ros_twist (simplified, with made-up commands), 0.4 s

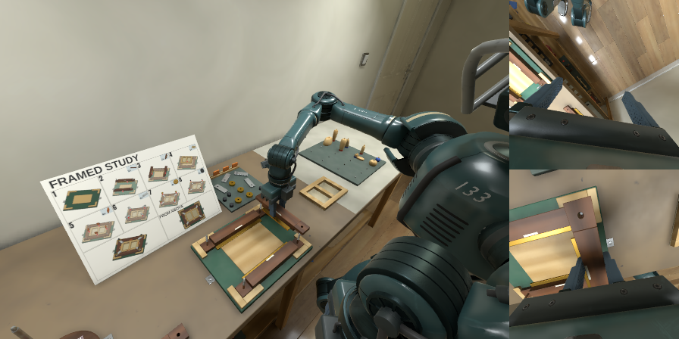R 421 -156 897, -7 -3 -100, -66 -75 7, 33. L 349 290 1057, 0 0 -100, 0 100 0, 110. Base. Camera 469 395 1432, 6 -82 -57, -99 -11 6

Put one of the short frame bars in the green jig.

right_twist: {linear: {x: 0.003, y: -0.002, z: -0.019}, angular: {x: 0.03, y: 0.01, z: 0.00}}
right_gripper: {position: 0.021}
left_twist: {linear: {x: 0.000, y: 0.000, z: 0.000}, angular: {x: 0.00, y: 0.00, z: 0.00}}
left_gripper: {position: 0.110}
cmd_vel: {linear: {x: 0.000, y: 0.000}, angular: {z: 0.000}}
